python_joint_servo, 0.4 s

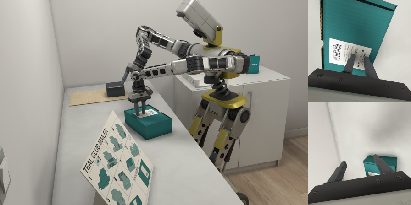R joints 127 49 -124 121 72 -64 -11, 486 -204 990, 58 -3 -82, -82 5 -58, 80. L joints 100 -3 -113 55 112 -77 -40, 527 -26 891, 1 0 -100, 100 -6 1, 28. Torso joints 361. Base. Camera 1290 1263 1534, -51 -78 -37, -82 57 -5
right.servo_j([2.212, 0.862, -2.159, 2.120, 1.258, -1.118, -0.193])
right.gripper.move(0.080)
left.servo_j([1.740, -0.052, -1.971, 0.957, 1.949, -1.344, -0.702])
left.gripper.move(0.028)
torso.move(0.361)
base.move(0.000, 0.000, 0.000)

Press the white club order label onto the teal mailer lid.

right.servo_j([2.207, 0.860, -2.159, 2.107, 1.261, -1.113, -0.202])
left.servo_j([1.726, -0.058, -1.975, 0.943, 1.949, -1.343, -0.710])
